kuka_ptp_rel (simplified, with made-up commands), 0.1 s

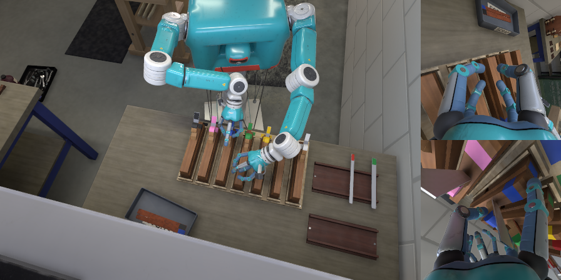R joints 108 33 -89 103 71 -85 20, 505 -60 128, 56 -16 -81, 27 96 0, 18, tips 0 -16 121, 78 0 121, 0 15 120, -75 0 122. L joints 90 12 -47 22 -74 67 -50, 664 -38 143, 15 -75 -64, 29 -59 75, 33, tips 0 23 123, 23 0 123, 0 -23 123, -23 0 123. Torso joints 391. Base. Camera 998 -87 1126, -43 -5 -90, 3 100 -7

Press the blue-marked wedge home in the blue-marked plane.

R: PTP_REL {A1 0.46, A2 0.23, A3 0.78, A4 -0.04, A5 1.17, A6 -0.40, A7 -0.47}
R: GRIP(20.9)
L: PTP_REL {A1 0.08, A2 -0.11, A3 0.01, A4 -0.23, A5 0.02, A6 0.02, A7 -0.10}
L: GRIP(32.3)
